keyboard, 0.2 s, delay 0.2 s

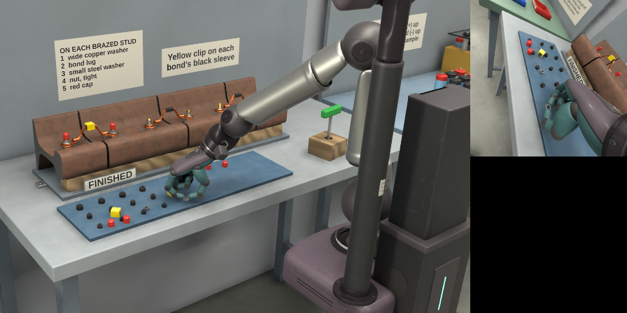R -88 727 1339, 0 100 0, -100 0 5, 2, tips 18 34 106, 18 58 107, 6 43 66, -9 40 59, -21 39 54. Base. Camera 1539, 2 41 91, 100 -4 0

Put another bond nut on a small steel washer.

> d6 r24 w38 e2 x1
